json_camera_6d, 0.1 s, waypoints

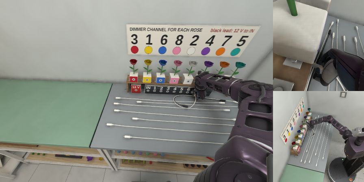R 398 29 734, -27 33 91, 88 47 9, 0, tips 14 30 90, 16 47 91, 5 38 53, -9 36 46, -18 36 42. Base. Camera 543, 0 -73 -68
{"arm": {"position": [0.398, 0.029, 0.734], "rotation": [0.398, -0.819, 0.414, 0.877, 0.472, 0.091], "gripper": 0.000, "thumb": [0.014, 0.030, 0.090], "index": [0.016, 0.047, 0.091], "middle": [0.005, 0.038, 0.053], "ring": [-0.009, 0.036, 0.046], "little": [-0.018, 0.036, 0.042]}, "base": [0.000, 0.000, 0.000]}

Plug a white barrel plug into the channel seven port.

{"arm": {"position": [0.397, 0.029, 0.734], "rotation": [0.393, -0.822, 0.413, 0.878, 0.468, 0.095], "gripper": 0.000, "thumb": [0.015, 0.032, 0.088], "index": [0.016, 0.045, 0.089], "middle": [0.005, 0.038, 0.053], "ring": [-0.009, 0.036, 0.047], "little": [-0.018, 0.034, 0.043]}, "base": [0.000, 0.000, 0.000]}
